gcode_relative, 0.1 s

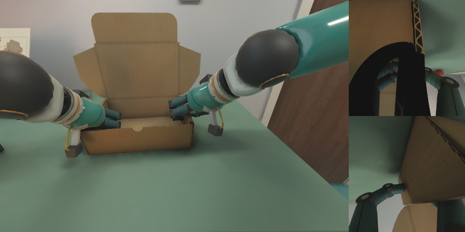R 534 -78 41, 65 34 -68, -27 94 21, 8, tips 0 -12 127, 12 13 130, -12 13 129. L 541 142 24, 75 -5 -66, 8 100 2, 4, tips 0 15 129, 12 -8 130, -12 -7 130. Base. Head -7 28. Camera 193 -11 221, 88 -10 -47, -12 -99 0

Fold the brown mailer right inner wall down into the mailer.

T1 G91 G1 X-1.0 Y0.1 Z-0.5 A-0.8 B0.3 C-0.8 S0.0
T1 M100 (thumb) 0.0 -4.4 1.7
T1 M100 (index) 0.0 4.6 2.3
T1 M100 (middle) 0.0 4.5 2.3
T2 G91 G1 X0.0 Y0.0 Z0.0 A0.0 B0.0 C0.0 S0.0
